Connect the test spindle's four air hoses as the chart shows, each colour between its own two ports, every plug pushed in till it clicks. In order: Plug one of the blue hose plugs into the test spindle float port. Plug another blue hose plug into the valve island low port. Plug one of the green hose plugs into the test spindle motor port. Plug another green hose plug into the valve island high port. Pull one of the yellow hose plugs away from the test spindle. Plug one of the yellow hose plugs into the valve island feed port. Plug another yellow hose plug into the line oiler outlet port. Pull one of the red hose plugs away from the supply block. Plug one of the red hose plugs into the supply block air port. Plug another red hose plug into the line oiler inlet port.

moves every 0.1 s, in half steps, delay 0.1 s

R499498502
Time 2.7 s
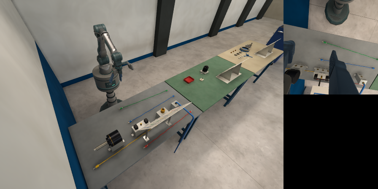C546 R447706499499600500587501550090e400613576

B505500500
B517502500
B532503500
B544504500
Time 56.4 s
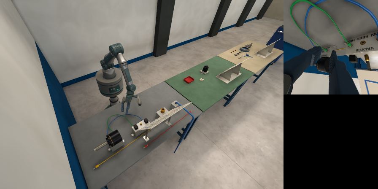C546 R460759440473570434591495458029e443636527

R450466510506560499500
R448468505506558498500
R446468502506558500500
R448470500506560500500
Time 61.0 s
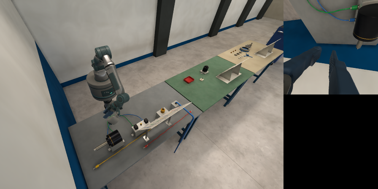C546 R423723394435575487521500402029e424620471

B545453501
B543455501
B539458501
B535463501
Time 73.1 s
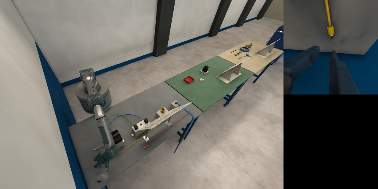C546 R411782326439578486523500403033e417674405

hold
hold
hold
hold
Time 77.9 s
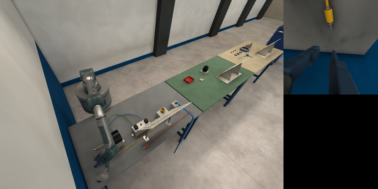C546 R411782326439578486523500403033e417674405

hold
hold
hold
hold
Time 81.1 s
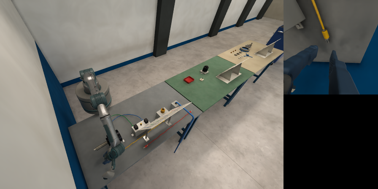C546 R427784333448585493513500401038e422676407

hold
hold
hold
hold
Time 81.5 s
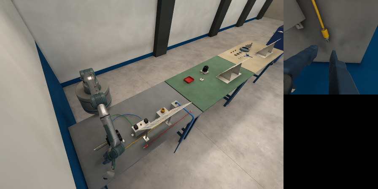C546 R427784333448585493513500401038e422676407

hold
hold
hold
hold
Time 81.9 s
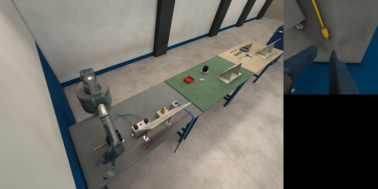C546 R427784333448585493513500401038e422676407

hold
hold
hold
hold
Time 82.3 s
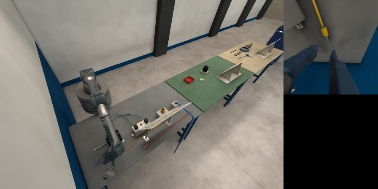C546 R427784333448585493513500401038e422676407

hold
hold
hold
hold
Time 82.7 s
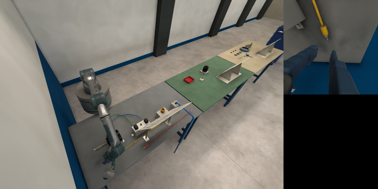C546 R427784333448585493513500401038e422676407

hold
hold
hold
hold
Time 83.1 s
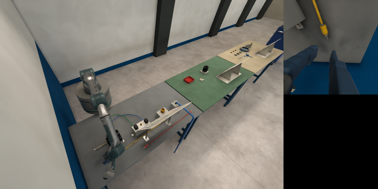C546 R427784333448585493513500401038e422676407

hold
hold
hold
hold
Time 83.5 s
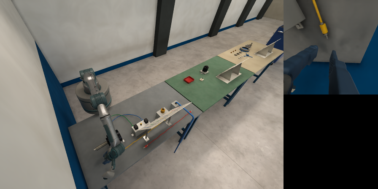C546 R427784333448585493513500401038e422676407

hold
hold
hold
hold
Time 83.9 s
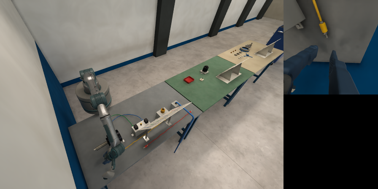C546 R427784333448585493513500401038e422676407

hold
hold
hold
hold
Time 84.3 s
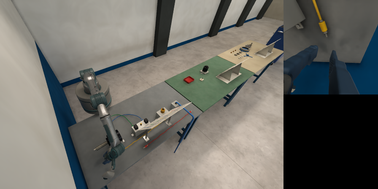C546 R427784333448585493513500401038e422676407

hold
R511516524498516500495
R523536541498528500500
R523544540500520500500
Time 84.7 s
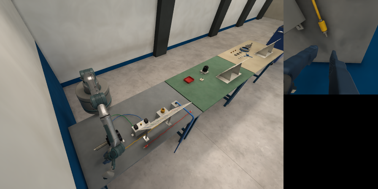C546 R428786336447585497506499400036e424680408

R516538528
R508532518
R502526508500500500500
R498518502
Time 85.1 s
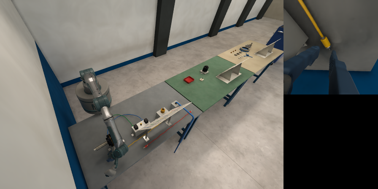C546 R432795340447585500500500400033e425687408

R496512502
hold
R498500502
R498500502500500500467
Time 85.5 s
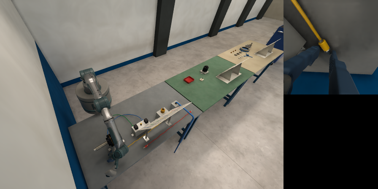C546 R432797340447585500500500400033e425688408

hold
hold
hold
hold
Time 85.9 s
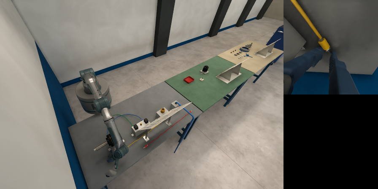C546 R432797340447585500500500400012e425689408

hold
hold
hold
hold
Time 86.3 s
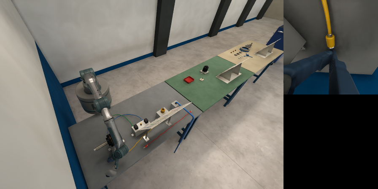C546 R432797340447585500500500400000e425689408

hold
R518482484500488502532
R538466469500478504500
R544466487498474504500
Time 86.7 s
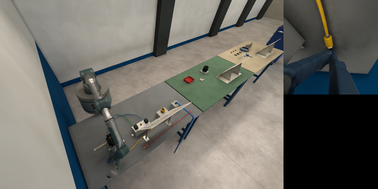C546 R436794336446584496508500400017e427692409

R537478513498478504500
R531492524500486502500
R525508524
R514520515
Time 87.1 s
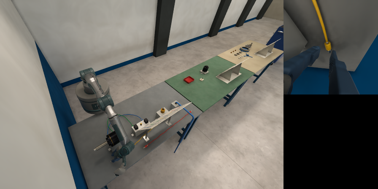C546 R443793340445583490519500402032e432688413

R503524507
R497520504
R498512502
hold
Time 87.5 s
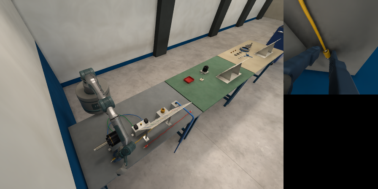C546 R444797340445583490519500402032e432693413

R497504504498500500468
hold
hold
hold
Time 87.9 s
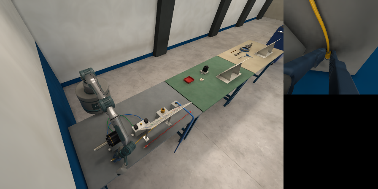C546 R444797340445583489519499402012e432693413

hold
hold
hold
hold
R488502496
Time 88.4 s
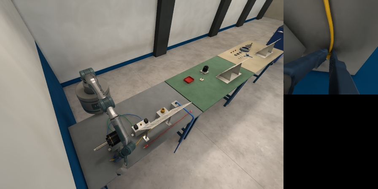C546 R444797340445583489519499402011e432693413

R476502488
R459502477
R448500471
R499498504
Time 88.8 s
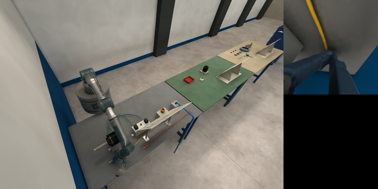C546 R440797336445583489519499402000e429693411

hold
hold
R527496521
hold
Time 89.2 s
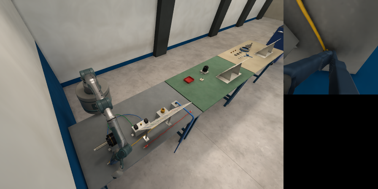C546 R438797335445583489518500402000e429693411

hold
hold
hold
hold
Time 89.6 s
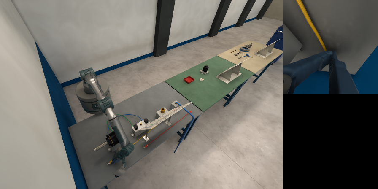C546 R441797337445583489518499402000e430693412

hold
R497484504
R496470501500498500534
R489458494497488504500
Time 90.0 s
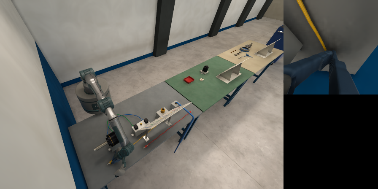C546 R441796337445583489519500402000e430692412

R480454488497476508500
R477454483498470508500
R476462481498472508500
R483478488498484506500
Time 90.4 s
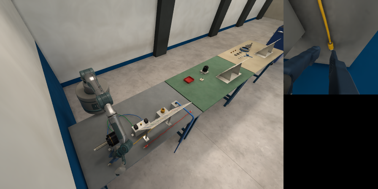C546 R438787335444581480533499406034e430679412

hold
hold
R498496504500500500500
R498496504
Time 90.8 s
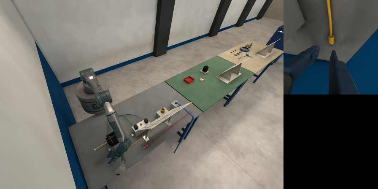C546 R436785333444579475540500408034e430675412

hold
hold
R499512497500492500497
R500528494499486502500
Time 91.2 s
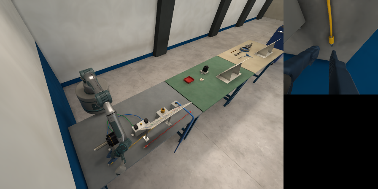C546 R436786332445579474542500409034e430675412

R500538496499490502500
R499536497500496500500
R497530501
R498524504
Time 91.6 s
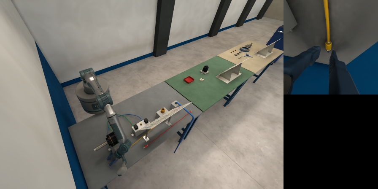C546 R436794331445579472546500411031e430682411

R498516504
R499512502
hold
hold
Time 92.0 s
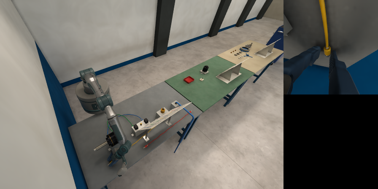C546 R436797331445579471546500411031e430685411

hold
R499502502500500500469
hold
hold
hold
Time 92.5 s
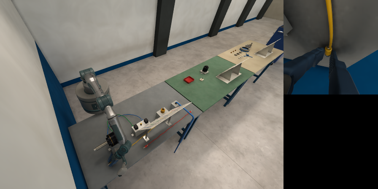C546 R436797331445578472546500411016e430686411

hold
hold
R489498495
R480492487
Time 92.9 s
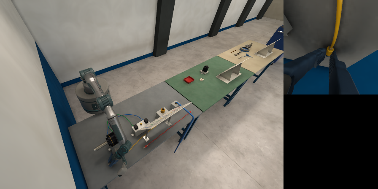C546 R436797331445578471546500411015e430686411

R466482478
R457468474
R448452469
R447444468
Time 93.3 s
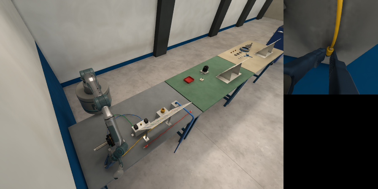C546 R427791325445579471547500411015e425680408

R453448474
R464456482
R480474490
R494488499
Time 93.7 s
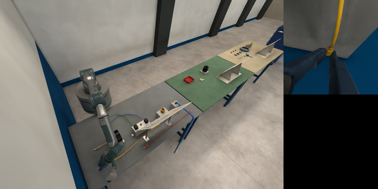C546 R420783320446579472547500412015e420674406

hold
hold
hold
R495476502
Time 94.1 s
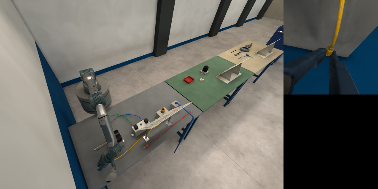C546 R420782320445579472546500411015e420674406

R489454503
R486432506
R485420508
R485410508
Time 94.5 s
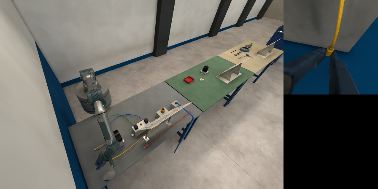C546 R417770320446579471547500412015e418661408

R484404510
R482400513498502508500
R481396515497502514500
R482396518499500520500
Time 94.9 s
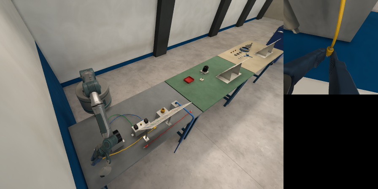C546 R414749323442576470546501411015e415646413

R483394520502500522500
R485394522501500522500
R486394522500500519500
R488390521498502516500
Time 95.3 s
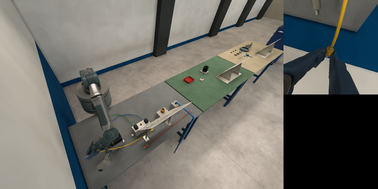C546 R410726326432567470547508412015e415635419

R491384518496502512500
R496376515494502508500
R495370512490502505500
R497368510487502503500
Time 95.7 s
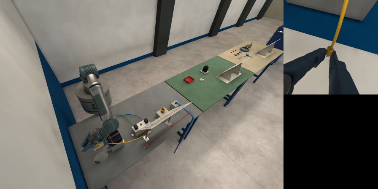C546 R409700329428561468545507411015e412623427

R498368509484502501500
R501368506484502499500
R502368505483502498500
R502368505482502497500
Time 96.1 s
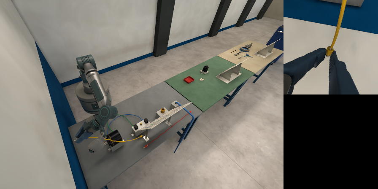C546 R410671330428558462544495410015e409613436

R500368506481502495500
R499368508481504493500
R498368510478504494500
R495370511477504493500
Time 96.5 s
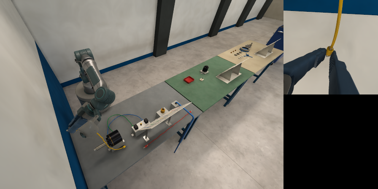C546 R410643331430555455541480411015e406607442

R494378510479504491500
R497422508487502494500
hold
R498498501
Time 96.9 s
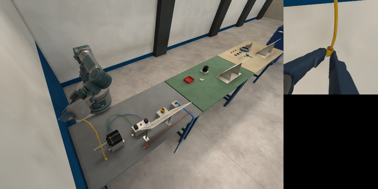C546 R410626332431553450539469413015e404605445

hold
hold
hold
R498498505
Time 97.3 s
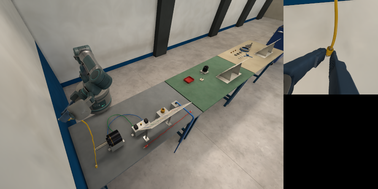C546 R409626332431553451539470413015e404604445

hold
hold
hold
R494442510492508498500
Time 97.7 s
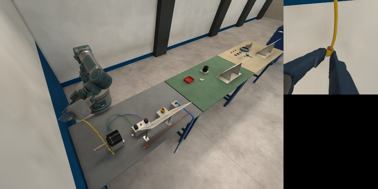C546 R410627332431553451539470413015e404604445

R492388518482512496500
R491368527477510491500
R489372535477506489500
R484386555482502491500
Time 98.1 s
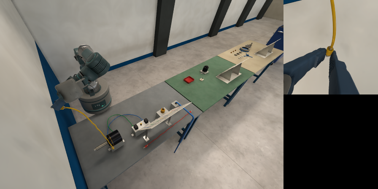C546 R408601337431550448530455416015e405605445

R480406580489498497500
R483446605503496506500
R491488621518492513500
R525518617524486516500
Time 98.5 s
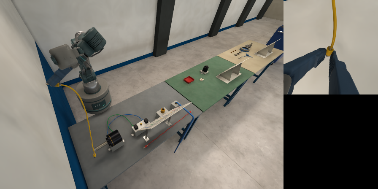C546 R405589358431548446535457417015e397593464

R557528607522480515500
R581532596520478515500
R589530589518476515500
R593528584514474512500
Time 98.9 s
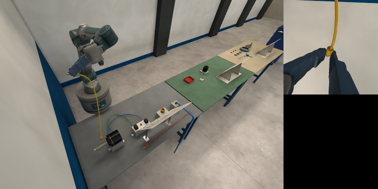C546 R421595379435546440554473420015e393589478

R596528581511474512500
R600528580510474513500
R604526574509474514500
R605526572507476513500
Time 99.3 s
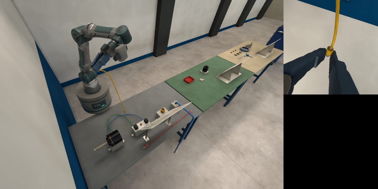C546 R442601396443544431571485431015e396589484

R603526570506478511500
R596524566505482512500
R586520558504484510500
R574518549503488510500
